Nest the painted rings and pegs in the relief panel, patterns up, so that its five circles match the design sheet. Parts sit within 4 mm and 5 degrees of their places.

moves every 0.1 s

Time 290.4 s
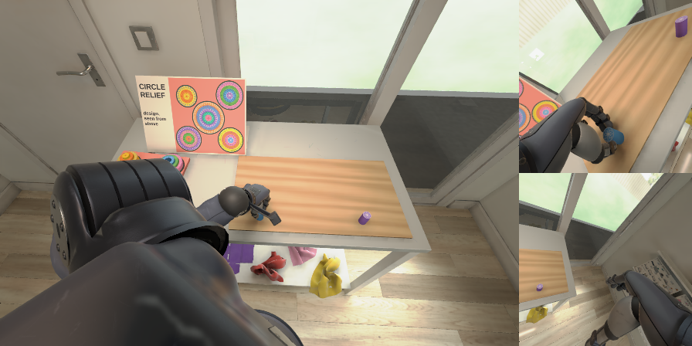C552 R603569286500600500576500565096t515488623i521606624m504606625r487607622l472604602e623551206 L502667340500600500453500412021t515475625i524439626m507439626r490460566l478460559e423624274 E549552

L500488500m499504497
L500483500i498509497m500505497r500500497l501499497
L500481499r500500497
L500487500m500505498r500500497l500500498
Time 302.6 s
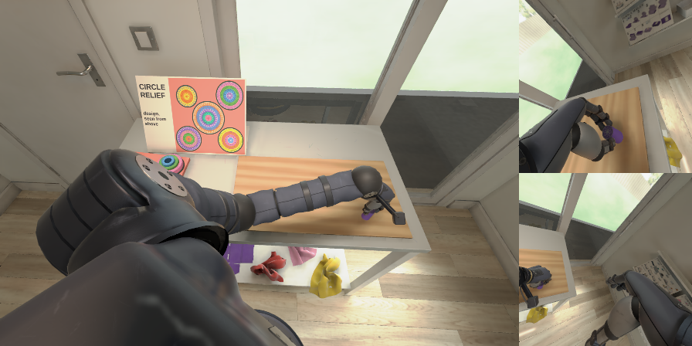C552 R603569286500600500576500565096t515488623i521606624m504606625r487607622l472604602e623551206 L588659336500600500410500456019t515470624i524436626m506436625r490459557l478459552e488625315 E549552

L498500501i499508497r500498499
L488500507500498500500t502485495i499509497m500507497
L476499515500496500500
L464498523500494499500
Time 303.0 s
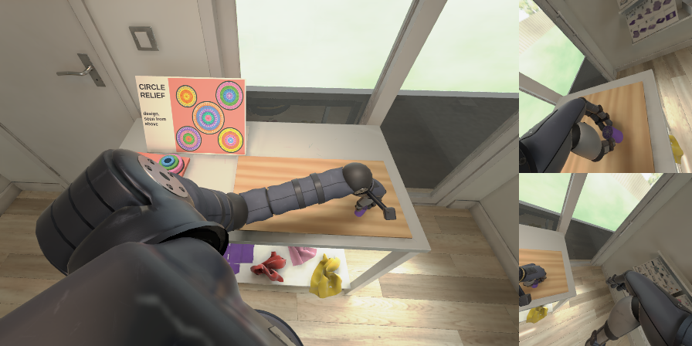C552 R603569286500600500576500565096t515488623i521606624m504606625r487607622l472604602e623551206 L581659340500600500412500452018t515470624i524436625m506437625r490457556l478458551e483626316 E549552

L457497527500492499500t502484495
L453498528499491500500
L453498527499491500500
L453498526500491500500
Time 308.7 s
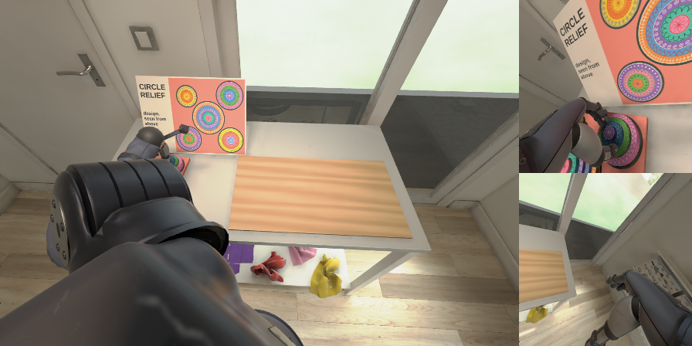C552 R603569286500600500576500565096t515488623i521606624m504606625r487607622l472604602e624551205 L414664394501600503554502416040t515481624i524426625m506426625r490459562l478460556e412614292 E549552

L499493498r500501505l500500503
L498483497m500499500r500500502l500500502
L490477488499499501500r500500502e488490491
L480476476t500501500i500498500m500498500e484488479
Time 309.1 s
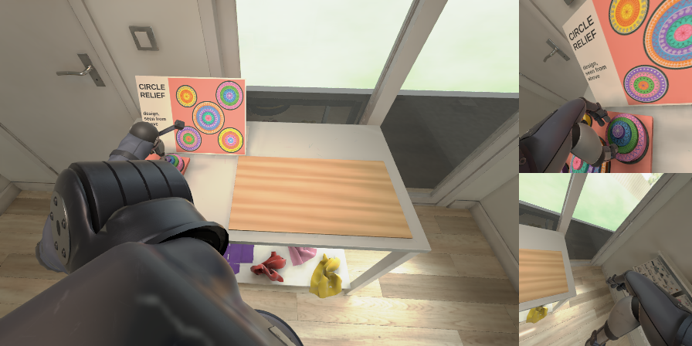C552 R603569286500600500576500565096t515488623i521606624m504606625r487607622l472604602e623551205 L411657390500600502555502416040t515481624i523426625m506425625r490460565l478461558e410612290 E549552

L472478468499498500500t500510500i500490500m500490500l501500501e484488469
L470479465
L470480465499498500500
L470481465499498500500
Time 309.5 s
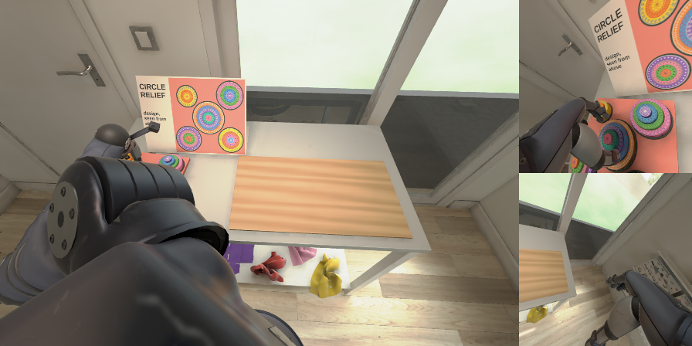C552 R603569286500600500576500565096t515488623i521606624m504606625r487607622l472604602e624551206 L398648376500600501557501418059t515490624i523416625m506416625r490460566l479461559e404606276 E549552

L471481466499497500500e500497467
L471482465500497500500e504500469
L472483466499497500500e507503473
L473483469499498500500e508503478
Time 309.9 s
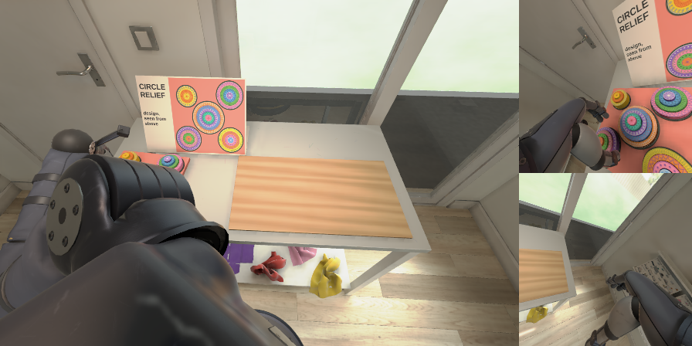C552 R603569286500600500576500565096t515488623i521606624m504606625r487607622l472604602e623551206 L386640361500600501560500420060t515491624i523416625m506416625r490460566l479460559e405606263 E549552

L474484471499498500500e510506482
L475485472499497500500e509505484
L483490480e505502489
hold
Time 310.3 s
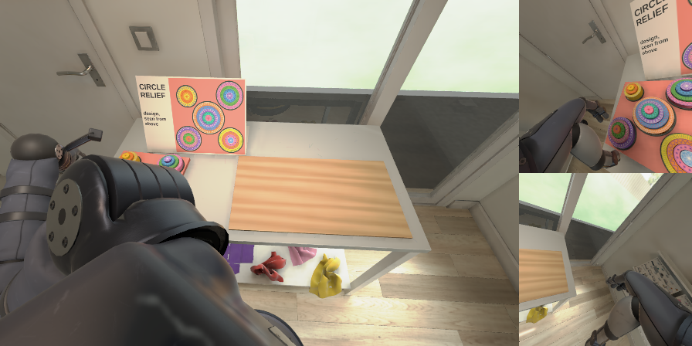C552 R603569286500600500576500565096t515488623i521606624m504606625r487607622l472604602e624551206 L377635351500600500562500422060t515491624i523416625m506416625r490460566l479460559e408607256 E549552

L499500499
hold
L500500500
hold
hold
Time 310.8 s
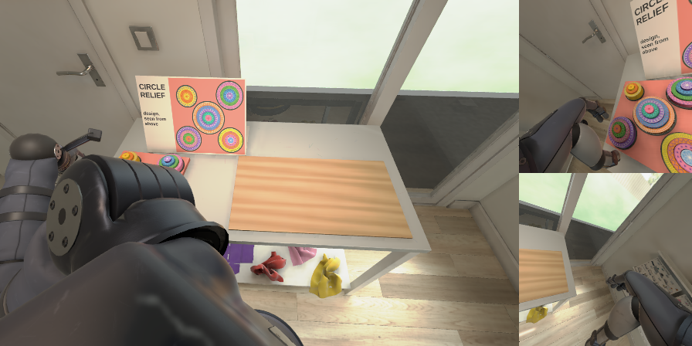C552 R603569286500600500576500565096t515488623i521606624m504606625r487607622l472604602e624551205 L377635351500600500562500422060t515491624i523416625m506416625r490460566l479460559e408607256 E549552

hold
hold
hold
hold
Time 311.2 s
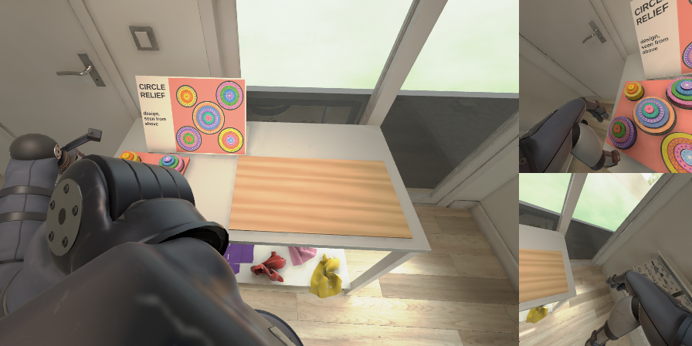C552 R603569286500600500576500565096t515488623i521606624m504606625r487607622l472604602e623551205 L377635351500600500563500422060t515491624i523416625m506416625r490460566l479460559e408607256 E549552

hold
hold
hold
hold
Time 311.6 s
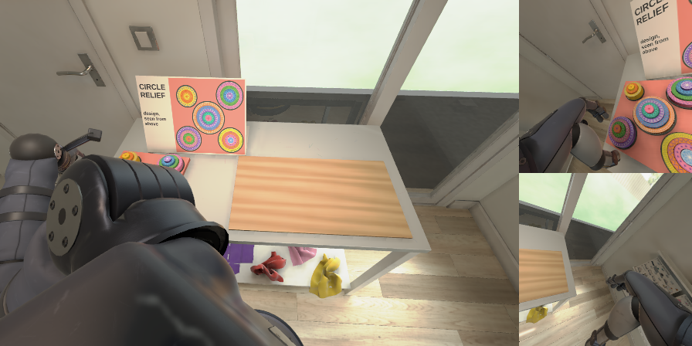C552 R603569286500600500576500565096t515488623i521606624m504606625r487607622l472604602e624551206 L377635351500600500563500422060t515491624i523416625m506416625r490460566l479460559e408607256 E549552

done
